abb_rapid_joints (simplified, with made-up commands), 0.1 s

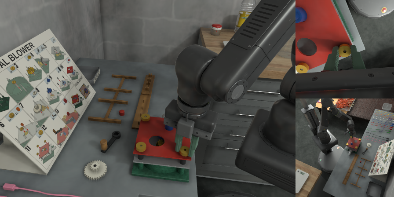R joints -62 28 113 0 40 146, 279 277 104, 0 0 -100, -99 -12 0, 24. Torso joints 472. Base. Camera 145 662 514, 46 -70 -55, -82 -57 3
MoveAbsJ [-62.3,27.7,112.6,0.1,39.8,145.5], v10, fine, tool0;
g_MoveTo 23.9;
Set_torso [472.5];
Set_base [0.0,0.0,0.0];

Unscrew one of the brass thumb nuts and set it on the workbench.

MoveAbsJ [-62.4,27.9,112.5,-0.1,39.8,123.3], v10, fine, tool0;
g_MoveTo 0.0;
Set_base [-0.1,-0.1,0.0];
